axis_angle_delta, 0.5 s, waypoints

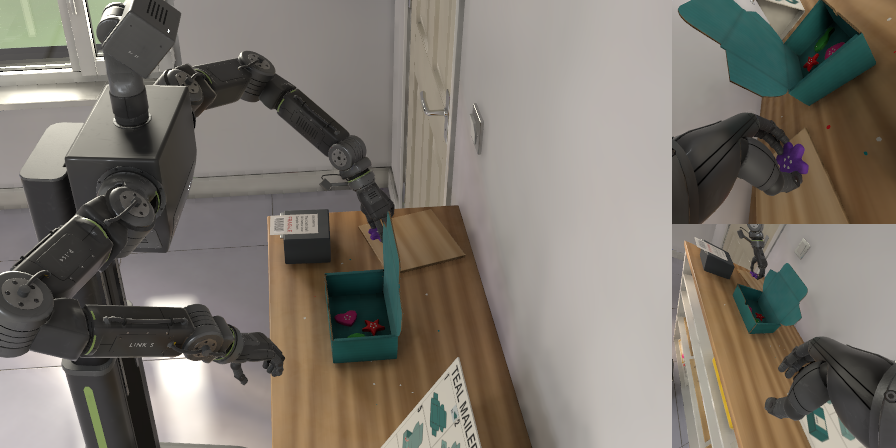R 298 -299 217, 4 4 -100, 74 67 5, 36, tips 13 15 104, 17 64 105, 4 63 105, -11 64 102, -23 66 92. L 493 298 78, 17 13 -98, -57 82 1, 35, tips 13 -17 104, 20 -69 105, 5 -61 105, -8 -35 47, -18 -35 43. Base. Camera 548 -1411 1397, -7 79 -60, 100 8 -2

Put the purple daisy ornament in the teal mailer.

right position: 0.0 0.0 0.0; rotation: -0.97 -0.25 -0.04 0.1; gripper: 3.7; thumb: 0.0 -0.1 0.1; index: 0.0 -0.1 -0.1; middle: 0.0 -0.1 -0.1; ring: 0.0 -0.1 0.0; little: 0.0 0.0 0.0
left position: -3.5 -12.2 1.9; rotation: -0.19 0.07 0.98 3.1; gripper: 2.0; thumb: 0.1 -1.5 -0.4; index: -0.1 0.6 -0.1; middle: 0.0 0.9 -0.3; ring: 0.0 0.0 0.0; little: 0.1 0.1 0.1
base: 0.0 0.0 0.0
